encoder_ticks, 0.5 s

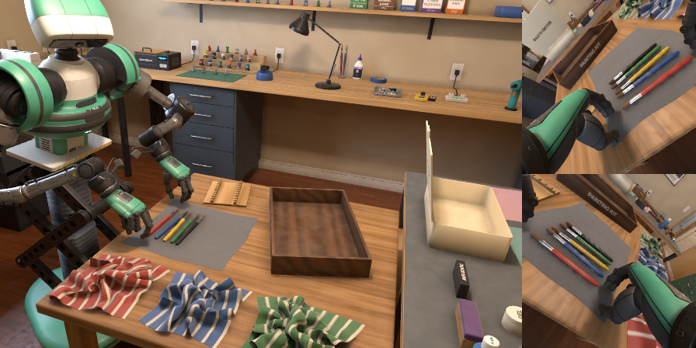R joints -10 21 -9 137 7 -76 17, 394 -183 770, 3 1 -100, 100 9 3, 32, tips 15 24 124, 24 70 125, 6 71 125, -10 40 66, -21 39 60. L joints 49 42 -77 129 11 -85 76, 393 49 771, 2 -1 -100, -100 9 -2, 32, tips 15 -24 124, 24 -71 125, 6 -71 125, -10 -40 66, -21 -39 60. Torso joints 216. Base. Camera 1040 -1003 1425, -29 86 -42, 94 34 4
1933,2287,1949,3602,2126,1189,2243,32,15,24,124,24,70,125,6,71,125,-10,40,66,-21,39,60,2608,2528,1171,3519,2176,1084,2917,32,15,-24,124,24,-71,125,6,-71,125,-10,-40,66,-21,-39,60,216,0,0,2048

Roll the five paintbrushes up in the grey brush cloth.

1924,2286,1946,3593,2120,1208,2243,32,15,23,124,24,71,125,6,71,125,-10,41,66,-21,39,60,2602,2528,1167,3510,2166,1095,2919,32,15,-24,124,24,-71,125,6,-71,125,-10,-40,66,-21,-39,60,216,0,0,2048
